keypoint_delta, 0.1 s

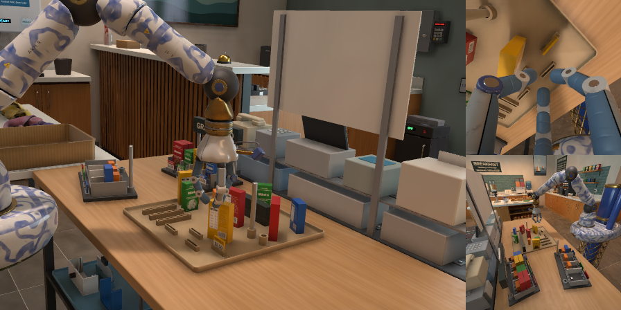R -21 366 1006, -1 100 0, -70 -1 -72, 19, tips 0 -18 147, 15 9 146, -15 9 146. Base. Camera 491, 1 25 97, 100 -5 0

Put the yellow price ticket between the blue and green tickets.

R513542482512500495496501500i499500500m500500500 B500500500
